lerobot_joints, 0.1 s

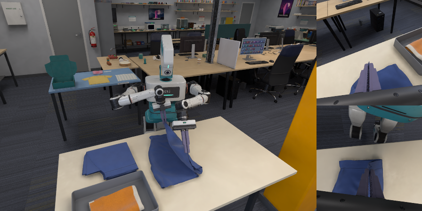R joints 94 31 -73 120 -78 94 -90, 337 -49 890, 1 17 -98, -2 98 17, 5. L joints 99 1 -85 51 -121 71 -127, 739 8 953, 70 0 -72, -1 -100 0, 3. Torso joints 216. Base. Camera 1500 -255 1635, -88 12 -46, 13 99 1
{"right_j1.pos": 94.3, "right_j2.pos": 30.7, "right_j3.pos": -73.4, "right_j4.pos": 120.5, "right_j5.pos": -77.8, "right_j6.pos": 94.3, "right_j7.pos": -89.6, "right_grip.pos": 4, "left_j1.pos": 98.5, "left_j2.pos": 0.8, "left_j3.pos": -84.7, "left_j4.pos": 50.6, "left_j5.pos": -121.2, "left_j6.pos": 71.4, "left_j7.pos": -127.1, "left_grip.pos": 2, "t1.pos": 215.7, "forward.pos": 0.0, "left.pos": 0.0, "turn_left.pos": 0.0}

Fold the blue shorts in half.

{"right_j1.pos": 94.3, "right_j2.pos": 30.6, "right_j3.pos": -73.4, "right_j4.pos": 120.3, "right_j5.pos": -77.8, "right_j6.pos": 94.3, "right_j7.pos": -89.6, "right_grip.pos": 3, "left_j1.pos": 98.5, "left_j2.pos": 1.3, "left_j3.pos": -84.6, "left_j4.pos": 51.2, "left_j5.pos": -121.1, "left_j6.pos": 71.2, "left_j7.pos": -127.2, "left_grip.pos": 0, "t1.pos": 215.7, "forward.pos": -0.3, "left.pos": 0.1, "turn_left.pos": 0.2}
